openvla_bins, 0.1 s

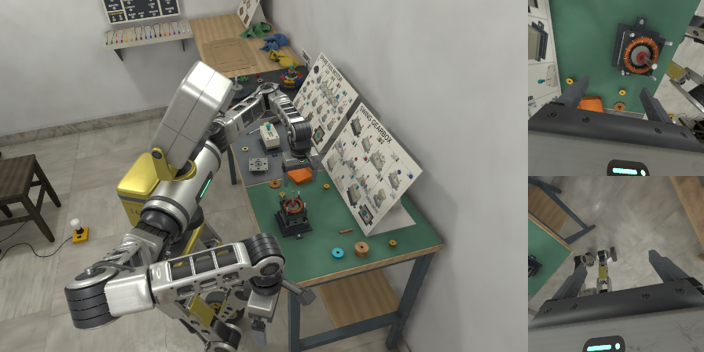R 11 293 813, 5 74 67, -27 66 -71, 110. L 125 16 1318, 5 74 67, -97 18 -13, 90. Base. Camera 1055, -5 -74 -67

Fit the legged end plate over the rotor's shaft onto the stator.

128 128 128 128 128 128 255 136 117 144 129 130 130 210 128 128 128
